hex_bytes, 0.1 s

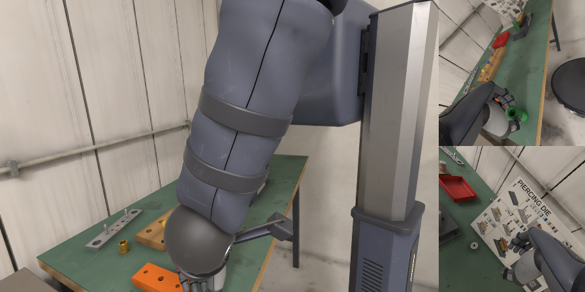R 211 194 1106, 0 100 1, -98 0 21, 39, tips 15 20 124, 21 74 125, 4 74 126, -12 75 122, -28 76 109. L -38 328 297, 0 100 0, 22 0 -98, 23, tips 15 -26 124, 21 -65 125, 4 -65 125, -13 -64 121, -28 -65 110. Base. Camera 1206, -2 21 98, 100 8 0

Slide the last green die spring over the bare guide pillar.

800800800800800800984800800800800800800800800800800800800800800800800800800800800800CB58007D18007FA7F17FB7FF80F7FF80080E800800800800800800800
